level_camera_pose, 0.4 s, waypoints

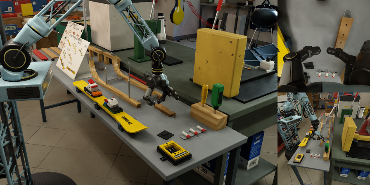R 94 644 1326, -1 100 -1, 81 1 58, 17, tips 0 -21 158, 30 123 158, 0 19 161, -30 124 157. Base. Camera 722, 0 40 92, 100 0 0
R523661582499600499581501558017t500500500i500500500m500500500r500500500 B500500500

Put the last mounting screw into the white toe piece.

R544666585500600500584500554017i500502498
